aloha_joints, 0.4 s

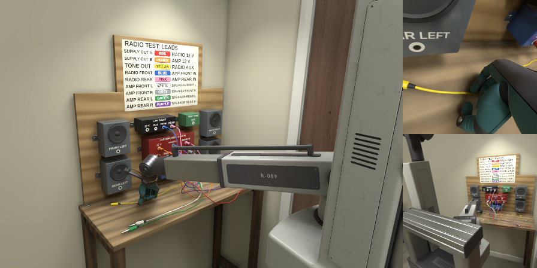R joints -28 80 204 -22 -57 76, 745 321 849, 0 30 -96, 81 -56 -17, 6, tips 17 30 104, 18 65 105, 6 36 87, -8 31 78, -18 32 70. Torso joints 679. Base. Camera -273 644 1419, 83 -50 -24, -51 -86 2
[-0.481, 1.391, 0.204, -0.381, -1.003, 1.326, 0.06, 0.017, 0.030, 0.104, 0.018, 0.065, 0.105, 0.006, 0.036, 0.087, -0.008, 0.031, 0.078, -0.018, 0.032, 0.070, 0.679, 0.000, 0.000, 0.000]

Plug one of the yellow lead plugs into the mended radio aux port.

[-0.485, 1.388, 0.193, -0.381, -1.006, 1.330, 0.07, 0.018, 0.031, 0.104, 0.017, 0.065, 0.105, 0.006, 0.036, 0.087, -0.008, 0.031, 0.077, -0.018, 0.032, 0.071, 0.679, 0.000, 0.000, 0.000]
